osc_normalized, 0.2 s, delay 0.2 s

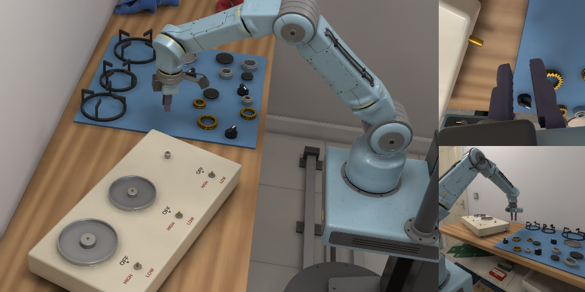R 638 -14 123, 2 0 -100, 35 -94 1, 17. Base. Camera 424 1482 1252, 3 -77 -64, -99 -12 9

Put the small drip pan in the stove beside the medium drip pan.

[-0.007, -0.291, -0.033, 0.000, 0.000, 0.000, 0.53, 0.000, 0.000, 0.000]
